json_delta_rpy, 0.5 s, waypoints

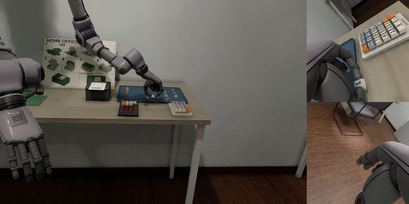R 611 -158 93, 0 0 -100, 100 0 0, 96, tips 15 -12 123, 26 105 124, 5 106 125, -16 106 122, -40 102 103. L 385 490 50, 0 1 -100, -45 -89 -1, 4, tips 15 -31 109, 22 -57 110, 5 -43 70, -11 -40 62, -27 -39 56. Base. Camera 1138 -298 460, -64 67 -38, 70 71 6

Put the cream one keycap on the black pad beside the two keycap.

{"right": {"position": {"x": -0.2, "y": -0.1, "z": -0.5}}, "left": {"position": {"x": -21.0, "y": -97.2, "z": -11.4}, "rotation": {"roll": -0.4, "pitch": 0.2, "yaw": -3.5}, "grip": 0.01, "thumb": {"thumb_x": 0.4, "thumb_y": -1.5, "thumb_z": -0.5}, "index": {"index_x": 0.4, "index_y": 1.3, "index_z": -0.5}, "middle": {"middle_x": 0.0, "middle_y": 0.0, "middle_z": -0.1}, "ring": {"ring_x": 0.1, "ring_y": 0.0, "ring_z": 1.1}, "little": {"little_x": 0.3, "little_y": 0.9, "little_z": 0.8}}, "base": {"forward": 0.0, "left": 0.1, "turn_left": 0.0}}
